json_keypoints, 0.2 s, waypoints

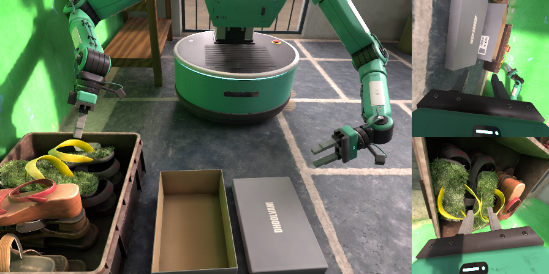R 603 -524 228, 55 -25 -80, 80 42 43, 32. L 622 197 152, 20 -91 -37, 6 -37 93, 52. Camera 1238 -175 709, -79 3 -61, 2 100 2
{"right": {"points": [537.0, -494.8, 323.6, 582.5, -535.1, 217.0, 624.0, -513.4, 239.1]}, "left": {"points": [597.5, 306.1, 196.5, 624.2, 184.2, 185.3, 619.8, 210.6, 118.6]}}

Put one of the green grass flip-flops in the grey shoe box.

{"right": {"points": [544.6, -497.7, 315.5, 590.2, -538.0, 208.8, 631.7, -516.2, 230.9]}, "left": {"points": [597.6, 306.1, 196.2, 624.2, 184.2, 185.1, 619.9, 210.6, 118.4]}}
